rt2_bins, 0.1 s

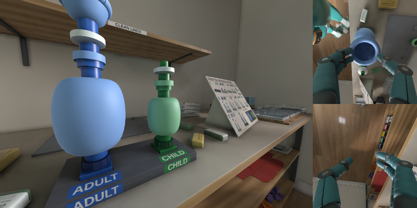R 431 -337 126, 0 0 -100, 55 84 0, 56, tips 0 -37 146, 12 36 147, -12 36 147. L 351 203 371, 0 0 -100, 71 70 0, 56, tips 0 38 145, 12 -36 147, -12 -35 147. Base. Camera 181 24 184, 96 26 -11, 26 -97 0

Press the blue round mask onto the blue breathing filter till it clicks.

0 128 128 128 128 128 128 141 128 128 128 128 128 128 128 128 128 128 128 128 128 128 128 154 128 127 128 128 128 128 128 130 128 128 128 128
